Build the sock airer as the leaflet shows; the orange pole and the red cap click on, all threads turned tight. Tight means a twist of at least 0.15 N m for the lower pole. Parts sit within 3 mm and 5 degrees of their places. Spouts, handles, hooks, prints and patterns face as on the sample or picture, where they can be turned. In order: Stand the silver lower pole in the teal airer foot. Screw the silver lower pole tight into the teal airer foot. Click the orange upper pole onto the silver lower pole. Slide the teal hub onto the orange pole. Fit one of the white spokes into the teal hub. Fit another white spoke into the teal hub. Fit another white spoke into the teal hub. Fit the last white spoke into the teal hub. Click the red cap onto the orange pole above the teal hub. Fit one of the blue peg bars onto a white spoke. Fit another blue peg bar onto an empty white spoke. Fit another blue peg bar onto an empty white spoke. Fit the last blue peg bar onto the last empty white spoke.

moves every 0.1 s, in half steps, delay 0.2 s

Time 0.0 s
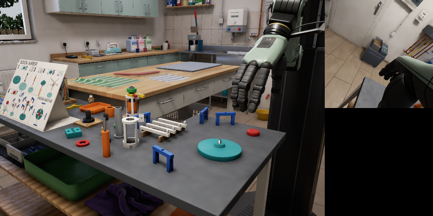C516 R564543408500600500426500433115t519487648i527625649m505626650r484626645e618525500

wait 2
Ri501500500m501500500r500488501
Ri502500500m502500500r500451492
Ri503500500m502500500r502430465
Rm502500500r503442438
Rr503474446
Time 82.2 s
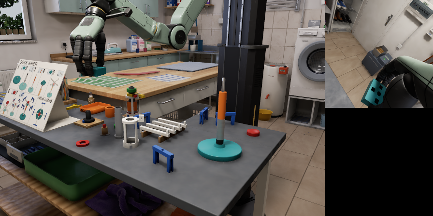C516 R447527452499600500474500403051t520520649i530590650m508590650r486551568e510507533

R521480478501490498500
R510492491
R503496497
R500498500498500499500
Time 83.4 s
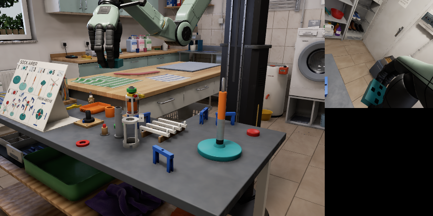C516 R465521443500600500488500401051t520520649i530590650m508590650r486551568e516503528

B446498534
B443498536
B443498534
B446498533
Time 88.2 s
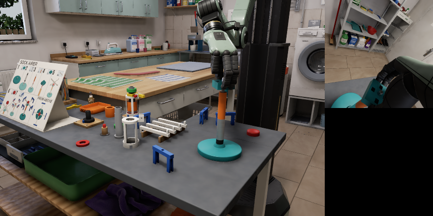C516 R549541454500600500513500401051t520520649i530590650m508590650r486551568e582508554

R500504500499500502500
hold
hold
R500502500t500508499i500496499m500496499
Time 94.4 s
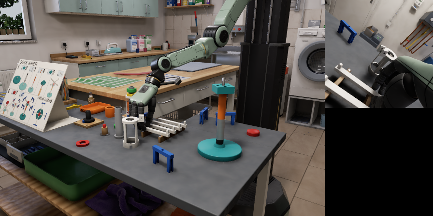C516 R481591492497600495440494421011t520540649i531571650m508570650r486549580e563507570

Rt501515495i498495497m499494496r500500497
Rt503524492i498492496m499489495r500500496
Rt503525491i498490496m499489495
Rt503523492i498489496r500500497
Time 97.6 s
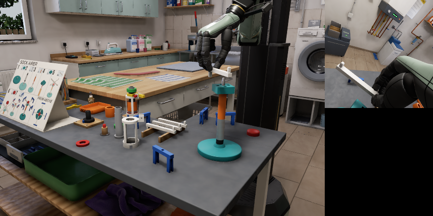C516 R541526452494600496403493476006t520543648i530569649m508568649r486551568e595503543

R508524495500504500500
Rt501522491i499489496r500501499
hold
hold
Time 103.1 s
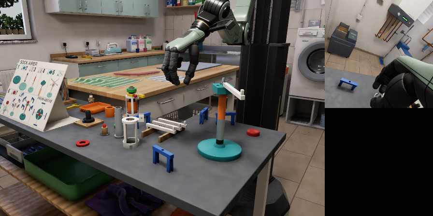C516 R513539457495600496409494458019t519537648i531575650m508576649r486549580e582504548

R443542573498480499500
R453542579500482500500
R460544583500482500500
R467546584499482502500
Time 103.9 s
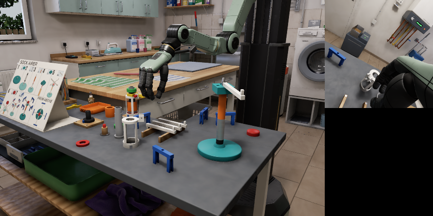C516 R491560490496600495426493434019t519537648i531575650m508576649r486549580e577515572

R487584534500484500500
R492578521500484500500
R496558509502488501500
R499534502500494500500
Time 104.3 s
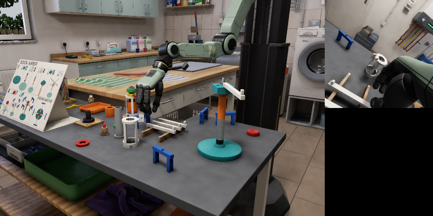C516 R488578499497600495436494424019t519537648i531575650m508576649r486549580e575516579

R500516500
hold
hold
hold
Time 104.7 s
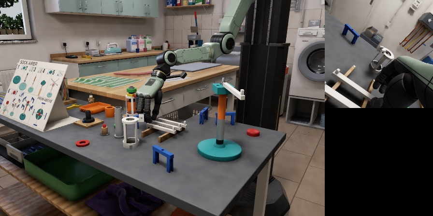C516 R488585500497600495439494421019t519537648i531575650m508576649r486549580e573515579

R500512500502498501500
R500524500
R500526500
R500522500
R502512501
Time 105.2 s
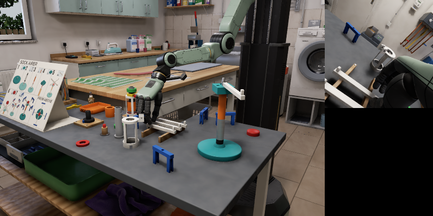C516 R488588500497600496440494420019t519537648i531575650m508576649r486549580e573515578

hold
hold
Rt500501500i500499500m500499500
Rt500504500i500496500m500496500
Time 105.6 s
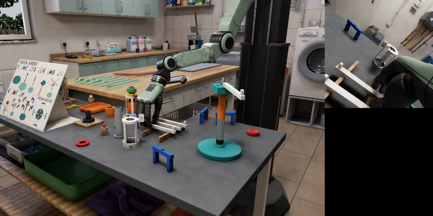C516 R488591500497600496440494420019t519537648i531575650m508576649r486549580e572515578

Ri500496500
Rt500504500i500496500m500496500
Rt500503500i500496500m500496500
Rt500503500i500495500m500496500
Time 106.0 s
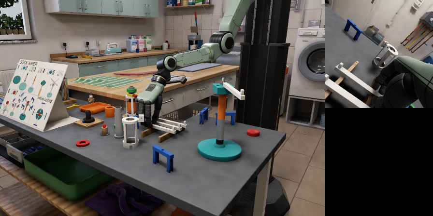C516 R488591500497600496440494420012t519540648i531572650m508572649r486549580e572515578

Rt500499500i500501500m500496500
Rt501508497i499497498m500497498r500500499
Rt502518494i498492497m499494497r500500496
Rt503526490i498488495m499491495
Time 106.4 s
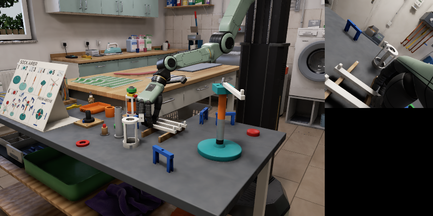C516 R488591500497600495440494420010t519540649i531570650m508569650r486549580e572515578

Rt503524491i498488496r500500496
Rm499490495r500500497
Rr500500497
Rr500501497
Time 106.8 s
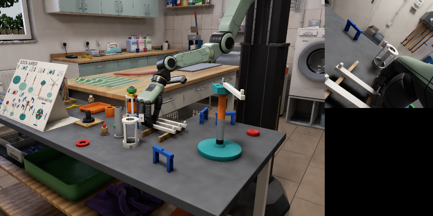C516 R488591500497600496440494420006t519544648i530569650m508569649r486549575e572515578

hold
R500498500r500501497
R500488500
R500474500r500501497
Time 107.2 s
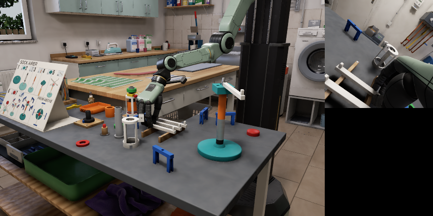C516 R488591500497600495440494420006t519544648i530569650m508569649r486550572e572515578

R500456500499498502500
R500440500500494500500
R500422500501490498500
R503408497499484497500
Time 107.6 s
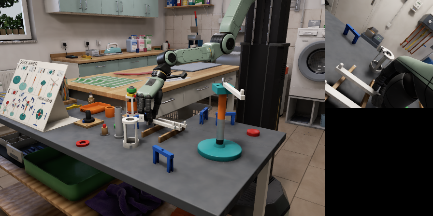C516 R488584500496600495441494420006t519544648i530569650m508569649r486551568e574516579

R512402490499480497500
R521402484501480498500
R534406477501480498500
R548414469501480498500
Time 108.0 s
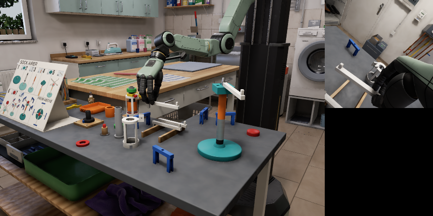C516 R490563499497600494451494413006t519544648i530569650m507569649r486551568e573515579

R558424460501480498500t502522492r500501499
R566434454501480496500
R572446450501480496500
R577456448499478497500
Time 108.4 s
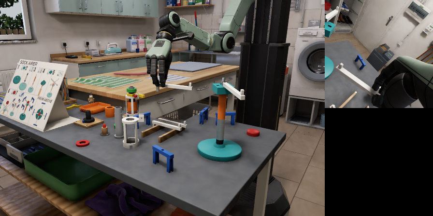C516 R501545492498600494464494407006t519543648i530569650m507569649r486552568e573514576

R582462447499478497500
R584464446501480498500
R582466445501480498500
R580466445501480498500
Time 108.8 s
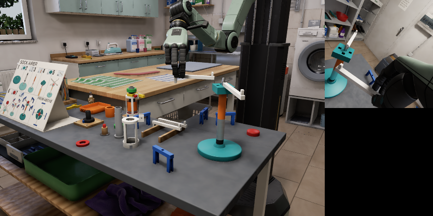C516 R518536480500600494479495402006t519543648i530569650m507569649r486552567e575513570

R580466447501480496500
R582468447500480496500
R582472445499480497500
R582478445501482498500
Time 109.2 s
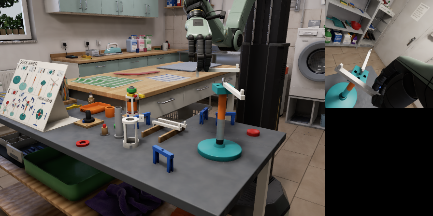C516 R536528468502600496494496400006t519543648i530569650m507569649r486552567e578511563

R576496452501482498500
R564514460499484497500
R537524475499490497500
R512524492498494499500
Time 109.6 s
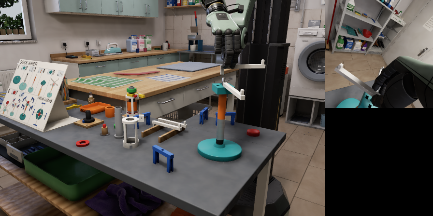C516 R554526457504600497509496400006t519543648i530569650m507569649r486552567e582508555

R500516500
R499506502
hold
hold
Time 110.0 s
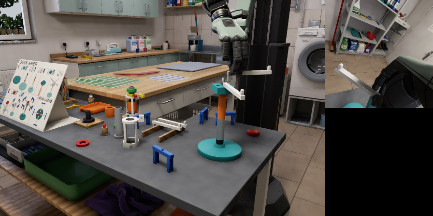C516 R557530455504600496513496401006t519543648i530569650m507569649r486552567e584509555

R498506499503502497500
R497512501504502495500
R497512501
R499510502
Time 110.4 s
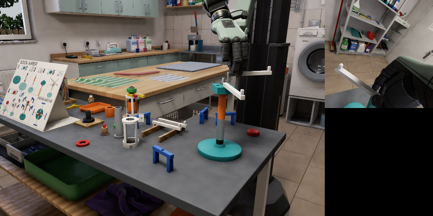C516 R557531455506600497512497401006t519543648i530569650m507569649r486552567e584509555

R502506501
R500506500
R500508500
R500508500
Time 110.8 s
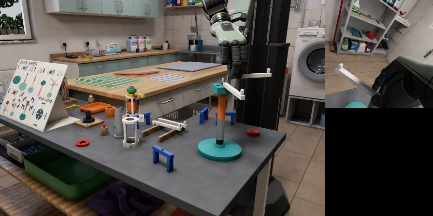C516 R557533455506600498512497401006t519543648i530569650m507569649r486552567e584509555

R500504500
hold
hold
hold
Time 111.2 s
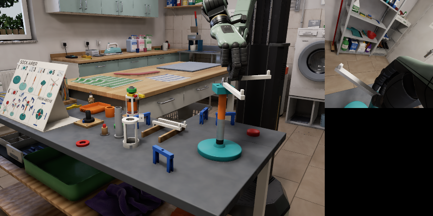C516 R557534455506600498512497401006t519543648i530569650m507569649r486552567e584509555

R500506500
R499512502
R499516502
R500518500
R500518500
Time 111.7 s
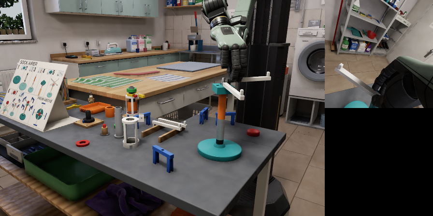C516 R557536455506600498512497401006t519543648i530569650m507569649r486552567e584510556

R500514500
R499510502
hold
hold
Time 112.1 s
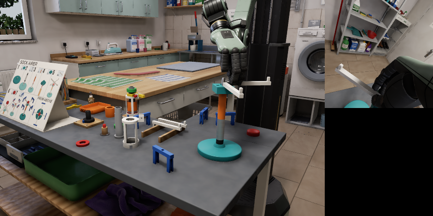C516 R557538455506600497512497401006t519543648i530569650m507568649r486552567e585510556

R498504499
R500500500
R501498498500506500500
R501498496500516500500
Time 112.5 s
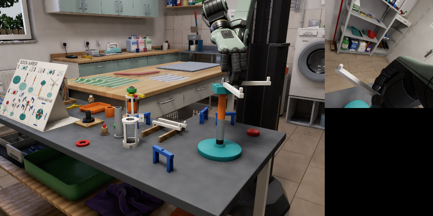C516 R557538455506600497512497401006t519543648i530569650m507568649r486552567e585510557

R500500494500524500500
R501500492500530500500
R499500491500534500500
R497500490500536500500
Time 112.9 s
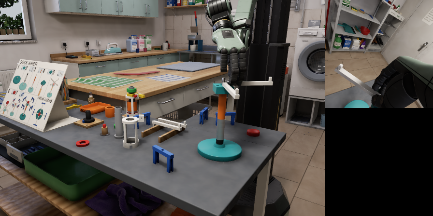C516 R557538454506600497498497400006t519543648i530569650m507569649r486552567e587511557

R498500489498534499500
R497500490500534500500t501522492i498488495m500491496
R497500490500534500500
R497500490499534502500
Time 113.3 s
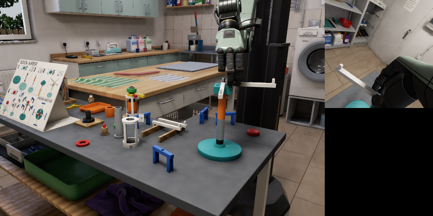C516 R556538452505600495471497404006t519543648i530569650m507569649r486552567e591513558

R496500492499534502500
R495500492500534500500
R495500492500534500500
R495500492500534500500
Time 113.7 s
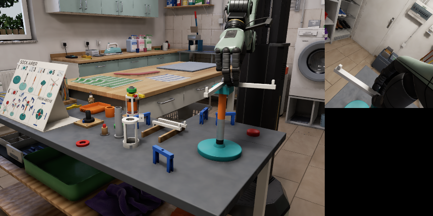C516 R555538450504600494447496415006t518543648i530568649m508569649r486552567e594513557

R495502492500534500500
R492500493502532501500
R493500495501526503500
R495500496499518502500
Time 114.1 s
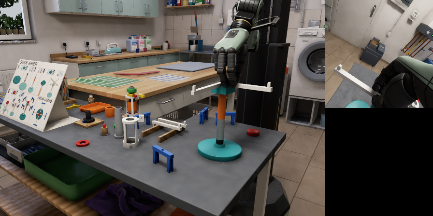C516 R554538448502600493426497432006t518543648i530568649m508569649r486552567e596511554

R498502499500510500500
R500500500
hold
hold
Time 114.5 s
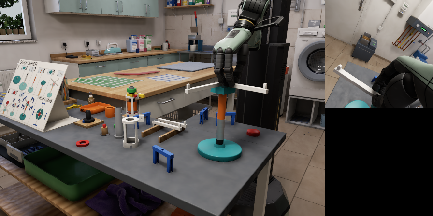C516 R553538447501600493419497442006t518543648i530568649m508569649r486552567e597510551

Rt501517494i499492497m499493497
Rt500506498i500497499m500498499
Rt500499500i500501500m500501500
hold
Rm500501500
Rt500499500i500501500
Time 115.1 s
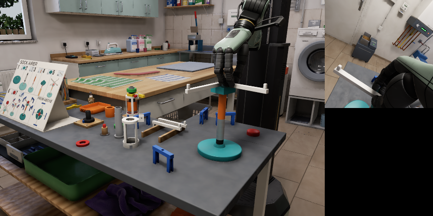C516 R553538447501600493419497442009t518541648i530570650m508570649r486552567e597510551

Rt500497500i500503500m500503500
Rt500496500i500504500m500503500
Rm500503500r500499501
Rt500499500i500501500
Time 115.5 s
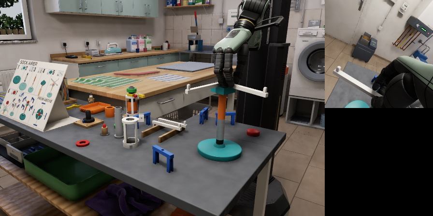C516 R553538447501600493419497442013t518539648i530572650m508572649r486552567e597510551

hold
hold
R500486500
R499470502
R493454506500498500500i500501500r500499504
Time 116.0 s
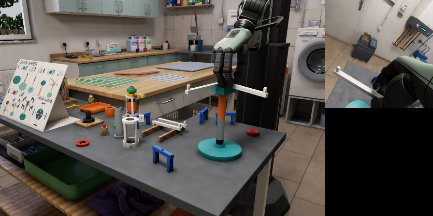C516 R553538447501600493419497442017t518538648i530574650m508574649r486551568e597510551

R483448517t501499500m500501500r500499506
R457466541500494500500r500498508
R435496565502492501500i500501500r500499506
R424518576502492501500r500499505
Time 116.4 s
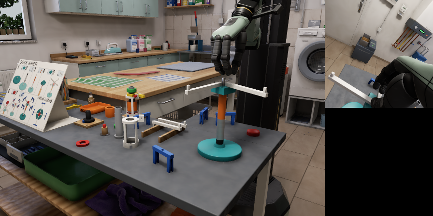C516 R551528450501600493420496440018t519537648i530575650m508575649r486550573e596509550

R424528576501492503500
R425534574501492503500m500501501
R428536573501492503500r500500501
R428536571501494503500
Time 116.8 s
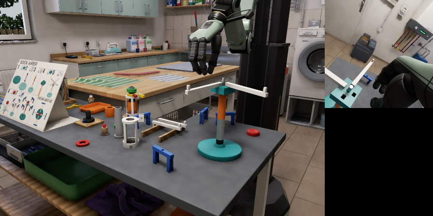C516 R534532467500600494424496435019t519537648i530575650m508575649r487548579e591514560

R428538573502494501500
R428538573502492501500
R428538571499492502500
R431546570499494502500
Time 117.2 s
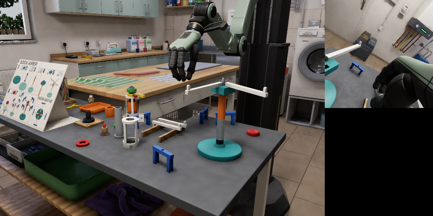C516 R518540483499600495428496431020t519537648i530575650m508576650r487548580e587518571

R434554567501494503500
R441566561501492503500
R448578553501492503500
R459590542501492503500
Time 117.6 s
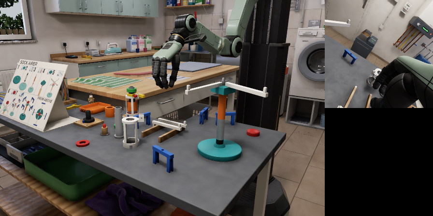C516 R503551498498600495432495427020t519537648i530575650m508576650r487548580e584520580

R469596531500492504500
R482598521500494504500
R491592512501494503500
R497568503
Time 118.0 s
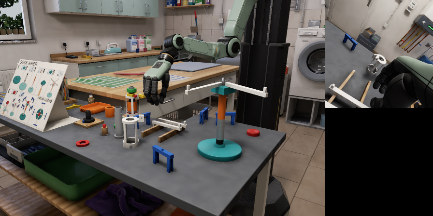C516 R494572507497600495437495422020t519537648i530575650m508576650r487548580e582520585

R500540500499498502500
R500518500
R502506501
hold
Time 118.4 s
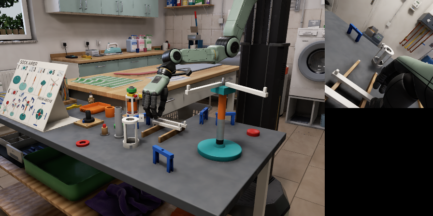C516 R494585508497600495439494421020t519537648i530575650m508576650r487548580e581520585

hold
R499512497
R499524497
R501528498500498500500
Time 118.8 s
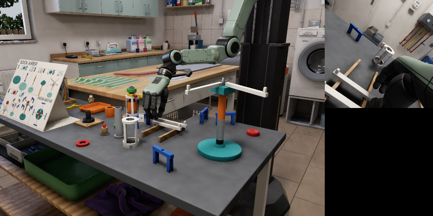C516 R494585508496600495439494421020t519537648i530575650m508576650r487548580e581520585

R500522500
R500512500
R500504500
hold
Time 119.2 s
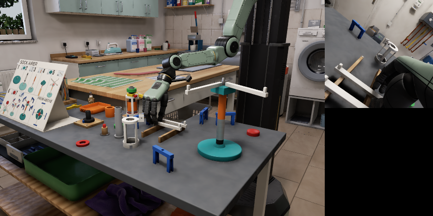C516 R494591508496600495440494420020t519537648i530575650m508576650r487548580e580520585

Rm500498500
Rt500503501i500496501m500494500
hold
Rt500504500i500495500m500494500
Rt500506500i500494500m500494500
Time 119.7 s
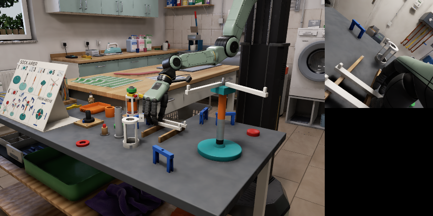C516 R493591508496600495440494420016t519538649i530574650m508572650r487548580e580520585

Ri500493500m500494500
Rt500501499i500498499m500498499
Rt501510497i499495498m499495497r500500499
Rt502521493i498492496m499491495r500500496
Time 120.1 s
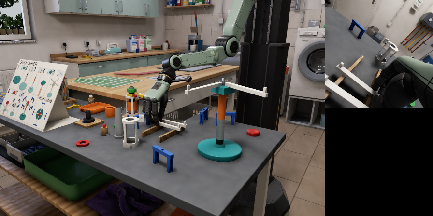C516 R493591508496600495440494420008t519540650i531568651m508568651r487548580e580520585

Rt503527490i498488495m499488494
Rr500500496
Rt503526490i498487495m499487494r500500497
Rr500500497
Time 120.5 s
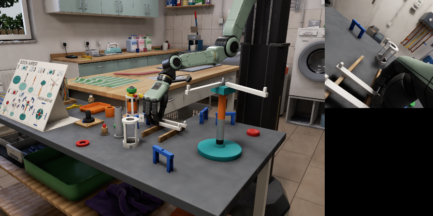C516 R494591508496600495440494420006t519542649i531568650m508567650r487548576e580520585

Rr500501497
hold
R500498500r500501497
R500486500
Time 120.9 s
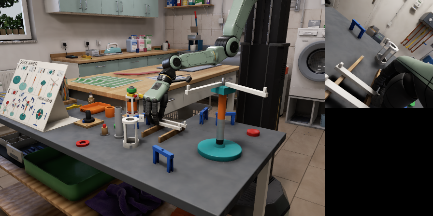C516 R494591508496600495440494420006t519542649i531568650m508567650r487549572e580520585

R500472500r500501497
R500454500500496500500
R503438499500490500500
R508420495501480498500r500501499
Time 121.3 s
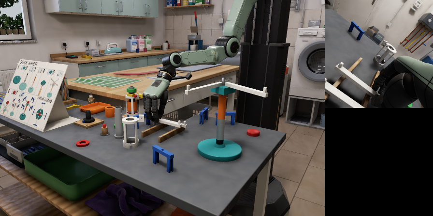C516 R494587508496600495440494420006t519542649i531568650m508567650r486550569e581520585

R515408489501470496500
R523404479500466496500
R535408470500464496500
R547414460501462496500
